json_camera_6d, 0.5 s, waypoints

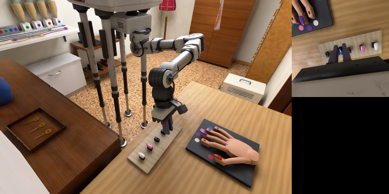R 91 130 599, 19 86 47, -62 48 -62, 14. Base. Camera 1353, 2 -78 -62
{"arm": {"position": [0.091, 0.130, 0.599], "rotation": [0.762, 0.174, -0.624, -0.619, 0.479, -0.622], "gripper": 0.014}, "base": [0.000, 0.000, 0.000]}

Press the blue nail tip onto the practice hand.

{"arm": {"position": [0.272, 0.105, 0.636], "rotation": [0.767, 0.172, -0.618, -0.613, 0.482, -0.627], "gripper": 0.000}, "base": [0.000, 0.000, 0.000]}
